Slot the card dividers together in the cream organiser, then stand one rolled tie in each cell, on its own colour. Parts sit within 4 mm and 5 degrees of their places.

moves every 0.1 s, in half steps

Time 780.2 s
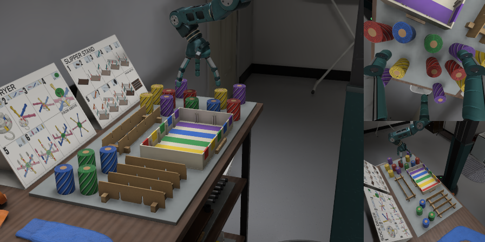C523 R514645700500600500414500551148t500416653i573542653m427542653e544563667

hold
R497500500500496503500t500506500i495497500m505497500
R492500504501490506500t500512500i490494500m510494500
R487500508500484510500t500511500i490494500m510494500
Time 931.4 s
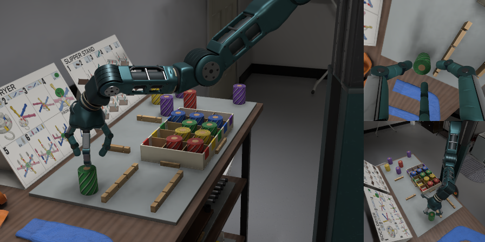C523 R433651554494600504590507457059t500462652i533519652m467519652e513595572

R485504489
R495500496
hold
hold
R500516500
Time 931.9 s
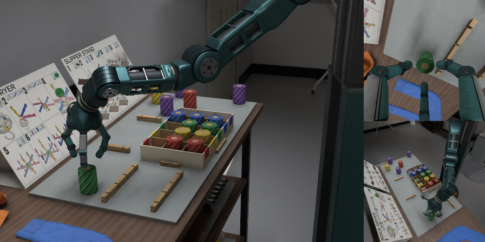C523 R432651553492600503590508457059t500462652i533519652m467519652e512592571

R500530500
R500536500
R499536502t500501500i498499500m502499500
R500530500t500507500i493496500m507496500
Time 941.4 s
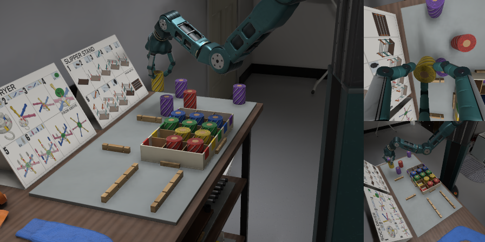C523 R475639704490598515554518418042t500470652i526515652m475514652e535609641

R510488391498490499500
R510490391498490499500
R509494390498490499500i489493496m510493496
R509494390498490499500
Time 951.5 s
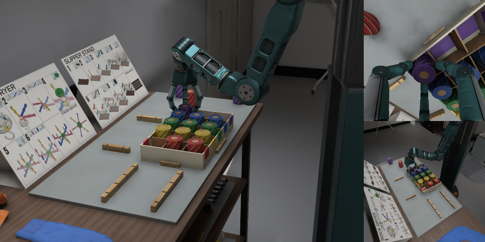C523 R501660665500600500499500400056t500462652i531518652m469518652e553627616

Ri502501500
Rm499501500
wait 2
R500480503
R500458507
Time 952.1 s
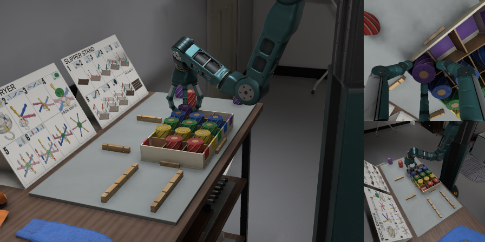C523 R501658666500600500499500400059t500462652i532519652m468519652e553626616

R497440528502498501500
R498434550503494500500
R497446575504492501500
R496470594506492499500
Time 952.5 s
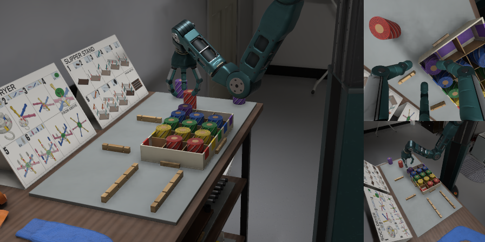C523 R500646676500600502503502400059t500462652i532519652m468519652e547622623

R496490604507490500500
R496502606508490503500
R496508606508490503500
R495512605509490502500
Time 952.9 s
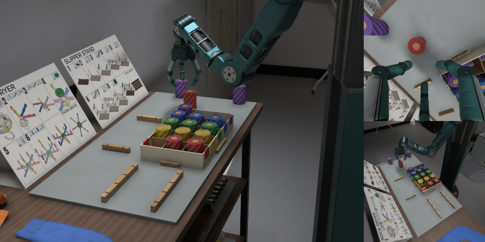C523 R500645699499600506510507401059t500462652i532519652m468519652e544617635

R495512605509490502500
R496512606509490502500
R496512604509490502500
R496514604509490502500
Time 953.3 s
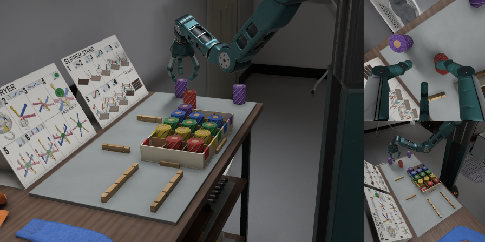C523 R499648722498599511517512402059t500462652i532519652m468519652e542609647

R495512598508490503500
R495510588506490502500
R497508565506492502500
R498506540
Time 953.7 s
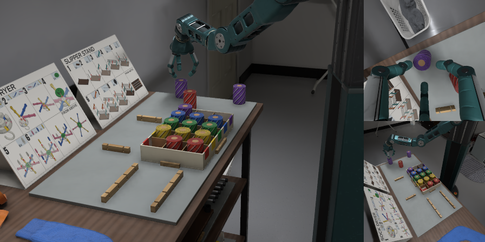C523 R498650741496599515524515404059t500462652i532519652m468519652e540596659

R499504519
hold
hold
hold
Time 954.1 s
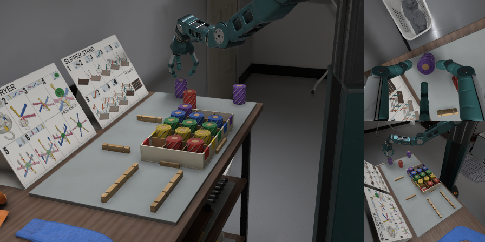C523 R498650743496599516524516404059t500462652i532519652m468519652e540594661

hold
R496516499
R496530499
R498538499
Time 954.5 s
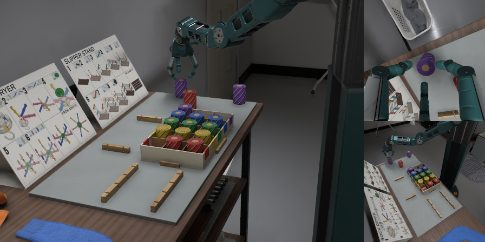C523 R498653743496599516524516404059t500462652i532519652m468519652e539593662

R501538498t500502500i498499500m502499500
R501532498t500508500i493496500m507496500
R500520500503498500500t500501500i498499500m501499500
Rt500505499i493496499m506496499
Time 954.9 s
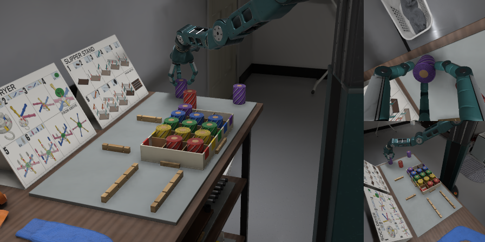C523 R498660743496599516524517404051t500466652i529517652m471517652e539592662

R500504497500500500500t500503500i497499500m499500500
Ri496498500
R500496500t500502499i497498499m503498499
R500480500t500506498i491495497m509495498
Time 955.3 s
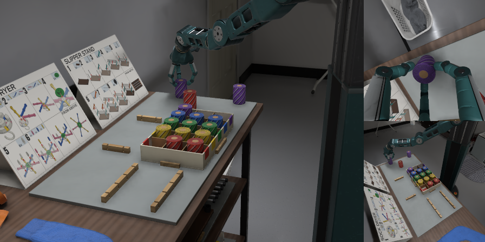C523 R498660743496599517525517405048t500467653i527516652m471517652e539592662

R501460496t500510496i486492494m514492495
R504438481500502500500
R508426462500504500500
R513428438500506500500m511494496
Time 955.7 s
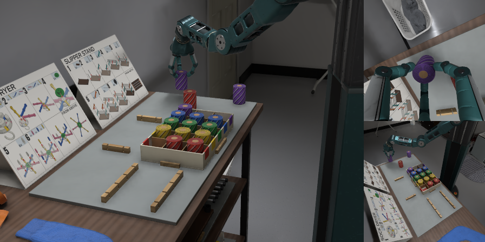C523 R498648739496598517523518404044t500469651i526515652m474515651e541599657

R519442417498508499500
R522462402498508499500
R524478396498508499500
R525486392498510499500
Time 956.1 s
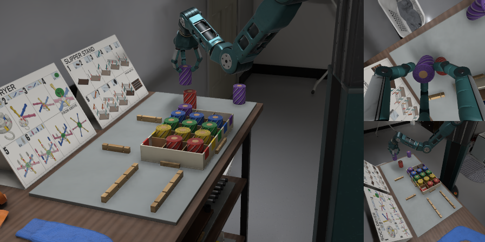C523 R503639719497598517518518403043t500470651i526515651m474515651e544612644

R525490395498510499500
R525494395498510499500
R525494392498510499500
R525494392498510499500
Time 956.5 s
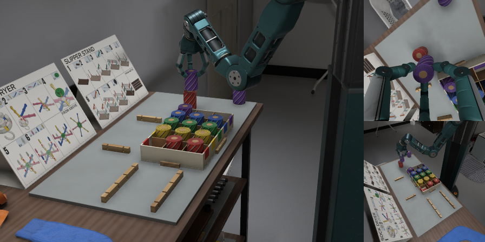C523 R508637696498598518511518402042t500470651i525514651m475515651e549621630

R524494393498510499500
R524496393498512499500
R524502393498510499500
R522514402498510499500
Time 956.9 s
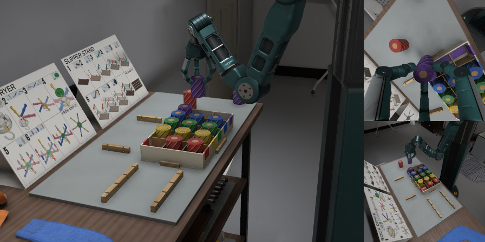C523 R513636673499598518504518402042t500471651i525514651m475515651e555627617

R520528415498508499500
R514536443498506499500
R507534470
R502522491
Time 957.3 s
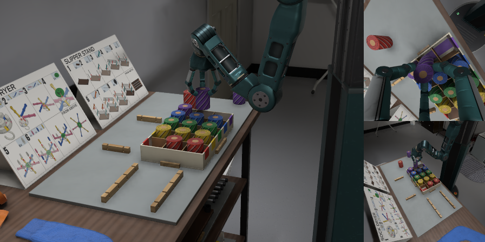C523 R517643659500598518499518402041t500471651i525514651m475515651e563630608

Ri490492495m511495496
R500502500i490492495m511495496
Rt500506499i490493496m511495497
Rt500505499i492494497m509496497
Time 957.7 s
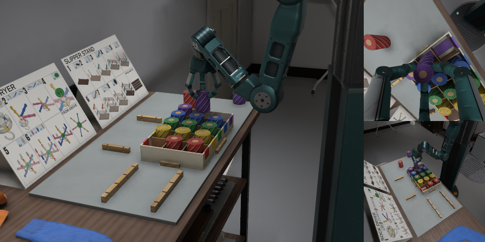C523 R517644659500598517499517402041t500471651i524514651m475515651e564630608

R498516499t500503500i494495498m507497498
R498536499t500501499i496496498m505498498
R500554497t500501500i497496499m503499499
R501562498t500501500i497497499m502500499
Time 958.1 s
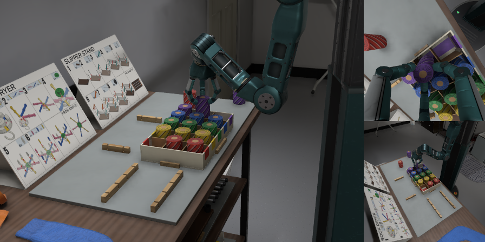C523 R516651659500599517499517401042t500470651i525514651m474515652e567631606

R501552498t500501500i498497499m502500499
R500534500t500501500i498497499m502500500
R500516500t500501500i499499500m501500500
Rt500500499i501500500
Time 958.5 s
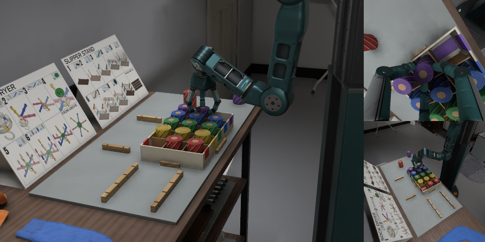C523 R516660659500599517499517401044t500469652i525515652m473516652e571631604

Rt500499500m500500499
Rt500498500i501501500m499501500
Rt500498500i502501500m498501500
Rt500495500i504503500m496502500
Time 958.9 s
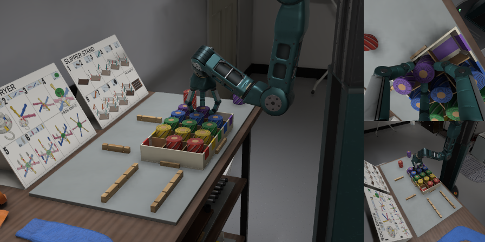C523 R517659659500598517499517402049t500467652i528516652m472516652e571631604

Ri505503500m496502500
hold
Rm498501501
Rm498501501
hold
Rt500499500i501500500
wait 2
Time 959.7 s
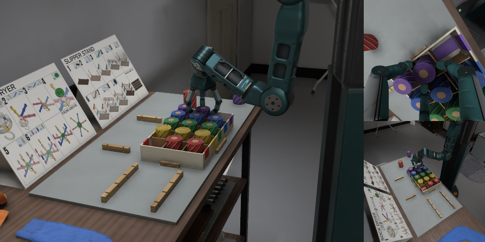C523 R516659659500598517499517402059t500462652i532519652m467519653e571631604

R502482501
R502462507
R512448524497502500500
R526442542
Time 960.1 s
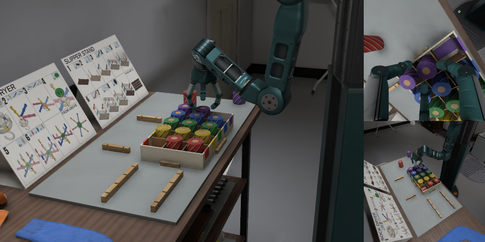C523 R518652661500599517499517401059t500462652i533519652m467519653e568631606

R539454561496502499500
R549474575493504500500
R553490586493504500500
R555502587494504501500
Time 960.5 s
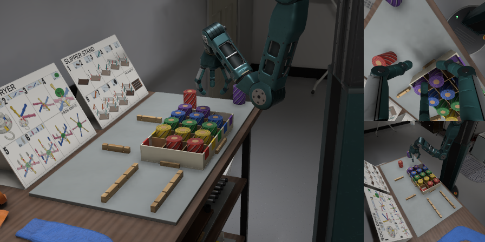C523 R528646677500599512497512401059t500462652i533519652m467519653e564629614

R553508586494504501500
R553510583496504499500
R553510586496504499500
R553512586494504501500
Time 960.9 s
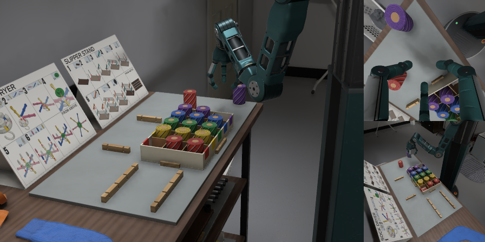C523 R538648693500600507494507400059t500462652i533519652m467519653e565627625

R553512586494504501500
R553510583496504499500
R550510577496502499500
R545508567496502499500
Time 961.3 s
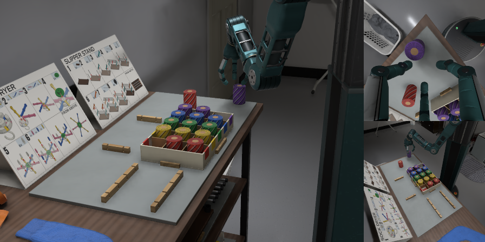C523 R551650713500600501491501400059t500462652i533519652m467519653e566622638

R531506550497502500500
R519504531
R511502515
hold
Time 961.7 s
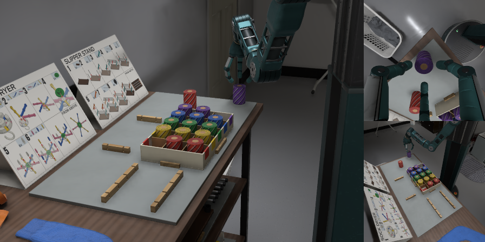C523 R556651721500600500491500400059t500462652i533519652m467519653e568619644

R498500499
hold
hold
hold
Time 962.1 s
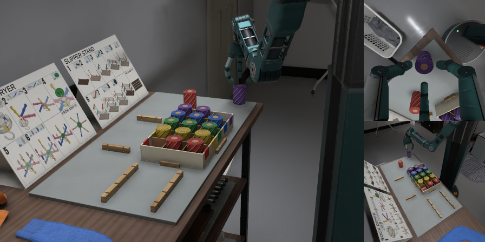C523 R556652721500600500491500400059t500462652i533519652m467519653e568619644

R500512500
R498528499
R498536499
R500534500t500502501i498499501m503498500
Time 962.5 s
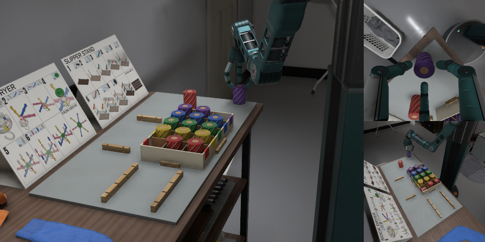C523 R556656721500600500491500400059t500462652i533519652m467519653e568620642

R500528500t500507501i494496501m505497500
R500518500t500510500i492495500
R500510500t500506500i495497500m505497500
Rt500501500i499499500m505497500
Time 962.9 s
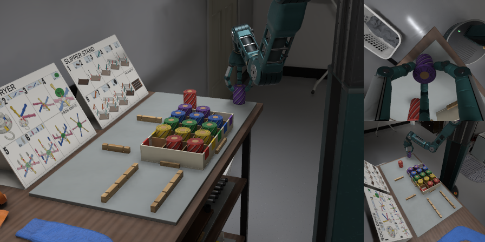C523 R556661721500600500491500400047t500469653i528516653m472516653e568621641

Rt500503499i495497499m504498499
R501498498t500508497i490494496m509495496
R500484497t500513496i485491494m513492494
R498464496t500512496i485491494
R493440482
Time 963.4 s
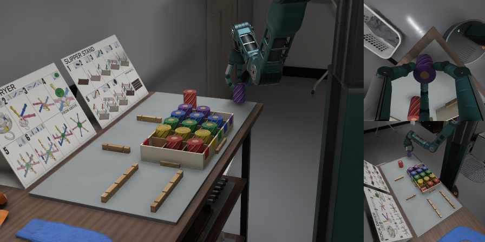C523 R556657721500600500491500400044t500470652i526515652m473515652e568620642

R487426463500498500500
R479434440498496499500
R472452423498494499500
R469472410498494499500
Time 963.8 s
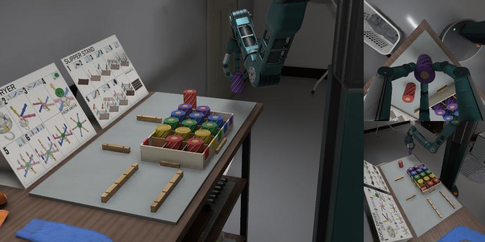C523 R552644709500600501493501400042t500471652i525514652m474515652e566622638

R467488404497492500500
R465498402499492502500
R465504402499494502500
R467506404498494499500
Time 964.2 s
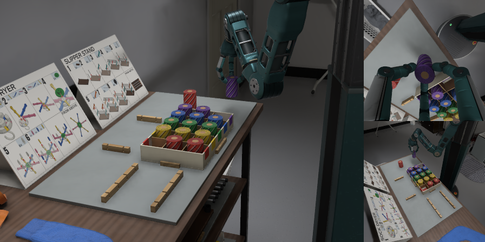C523 R544642688500600501498501400040t500472652i524514652m474515651e566627625

R467506404498492499500
R467506404497492500500
R467506404497492500500
R468504412
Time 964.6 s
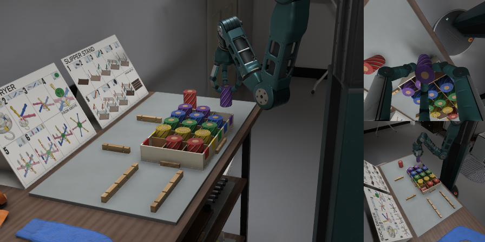C523 R537644667500600500504500400040t500472652i524514652m474515651e569630611

R474504424499494502500
R480504443
R487502463498496499500
R493500482
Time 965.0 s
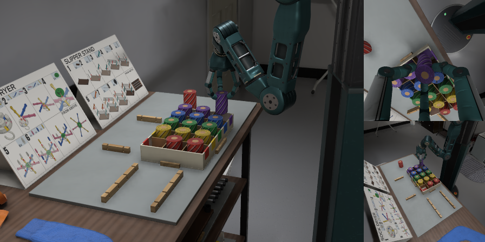C523 R533644655500600501507501400040t500473652i523514652m474515651e572631606

hold
hold
R500500500499500502500i490494496m512492496
hold
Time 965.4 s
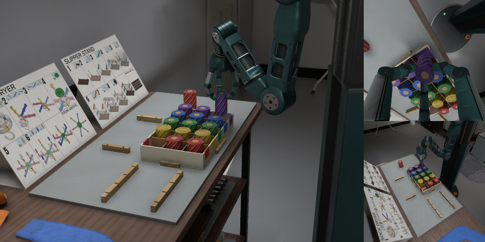C523 R532644653500600500508500400039t500473652i523514652m475515651e572631606

hold
R500520500t500507497i491495496m509493496
R500544500t500505498i493496497m507495497
R500558500t500504499i495497498m505496498
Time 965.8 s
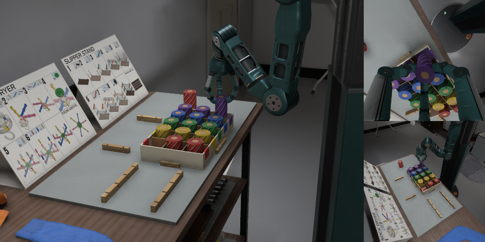C523 R532649653500600500508500400040t500472652i524514652m475515652e574631603

R500560500t500503499i496498498m504496498
R500548500t500503499i497498499m503497499
R500530500t500502499i498499499m502498499
R500514500t500501500i499499500m501499500
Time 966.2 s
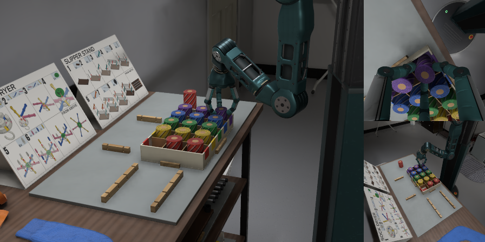C523 R532659654500600500508500400042t500471652i525514652m474515652e579631599

Rt500499500i499500500m500500499
Ri501500500m499500500
Rt500498500i501501500m499501500
Rt500498500i502501500m498501500
Rt500494500i505503500m495503500
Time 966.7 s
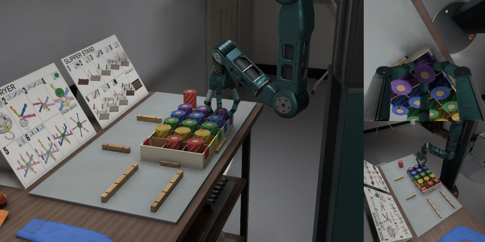C523 R532660653500600500508500400046t500469652i527515652m472516652e580631599

Rt500494500i506504500m495503500
Rt500495500
hold
hold
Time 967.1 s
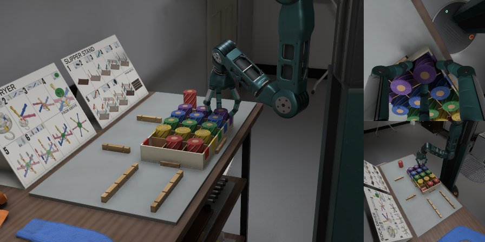C523 R532660653500600500508500400059t500462652i533519652m467519652e580631599

hold
R499482502
R498462506
R492446521
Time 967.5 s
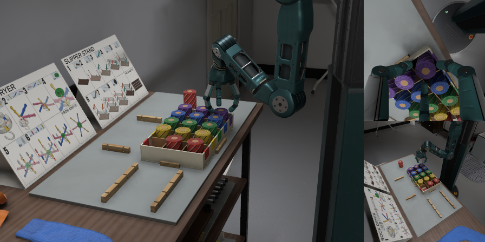C523 R532654654500600500508500400059t500462652i533519652m467519652e578631601

R482438539
R471450560500498500500
R460470578501496498500
R458490588501494498500
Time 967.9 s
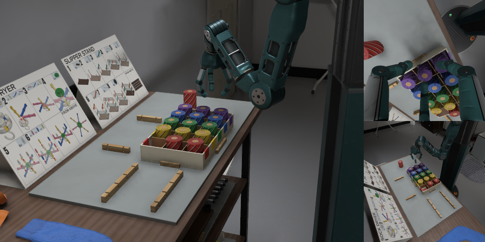C523 R525645669500600500510500400059t500462652i533519652m467519652e565629613

R458504588
R458512588500496500500
R457514590
R457516590502496501500
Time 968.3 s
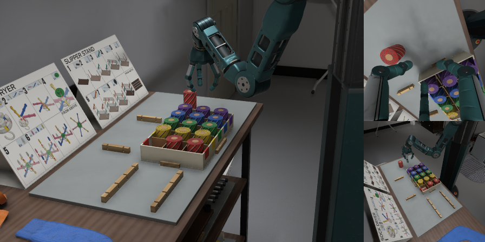C523 R516647688501600499513499401059t500462652i533519652m467519652e555624627

R458518588502496501500
R461516580502496501500
R465514571
R474510553503498502500
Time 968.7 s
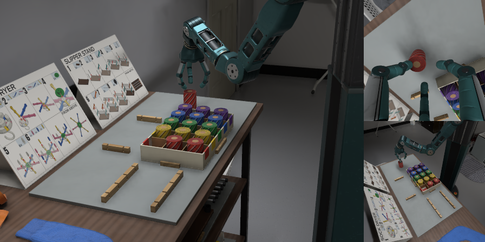C523 R508650704501600499515499401059t500462652i533519652m467519652e548617638

R484508533
R492506514502498501500
R496502505
hold
hold
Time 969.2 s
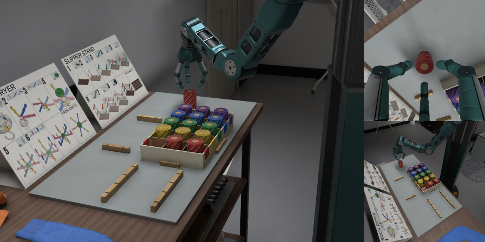C523 R506651709500600500516500401059t500462652i533519652m467519652e547615641

R500514497
R500528497
R500536497
R500534500t500502500i498499500m502499500
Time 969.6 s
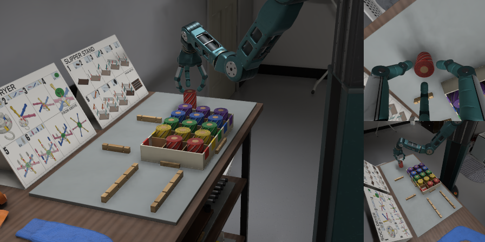C523 R506656708500600500516500401059t500462652i533519652m467519652e547616640

R500528500t500508500i493496500m507496500
R500520500t500501500i498499500m502499500
Rt500505499i493496499m506496499
R500502500t500503500i497499500m502499500
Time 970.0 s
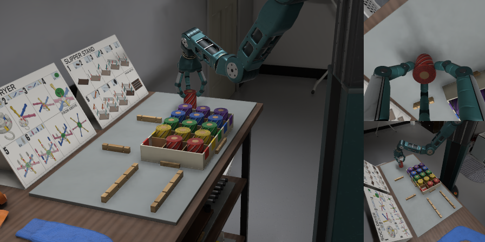C523 R506661708500600500516500401050t500466652i529517652m471517652e548617639

Ri496498500m503498500
R500496500t500501500
R500480497t500504498i492495497m508496497
R498456493t500509497i487493495m513493495
